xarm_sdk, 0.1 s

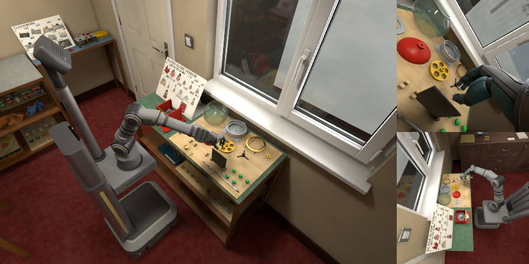R 434 -356 962, 10 -16 -98, 100 1 10, 18, tips 12 24 105, 20 55 105, 6 55 105. Base. Camera -182 -842 1920, 47 49 -74, 73 -69 0
arm.set_servo_cartesian([434.1, -355.8, 962.0, 174.4, 9.0, 89.8])
arm.set_gripper_position(191)
arm.move_thumb(12.5, 23.9, 104.8)
arm.move_index(20.1, 54.5, 105.0)
arm.move_middle(5.7, 54.7, 105.2)
base.move(0.0, 0.0, 0.0)

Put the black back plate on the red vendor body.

arm.set_servo_cartesian([424.1, -369.0, 956.8, 174.5, 9.0, 89.8])
arm.move_thumb(12.5, 24.5, 104.8)
arm.move_index(20.1, 54.6, 105.0)
arm.move_middle(5.6, 54.0, 105.2)
base.move(0.0, 0.1, 0.0)
